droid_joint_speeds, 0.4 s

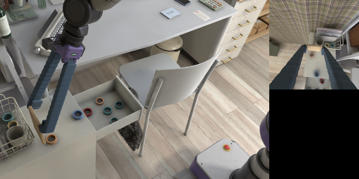R joints -53 60 73 31 30 -61, 540 867 111, -1 43 -90, 100 0 -1, 89. Torso joints 222. Camera -61 994 918, 50 -44 -75, -56 -82 11

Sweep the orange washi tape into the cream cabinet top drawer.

[0.01, 0.09, 0.01, 0.10, -0.08, -0.13, 0.58, 0.000]
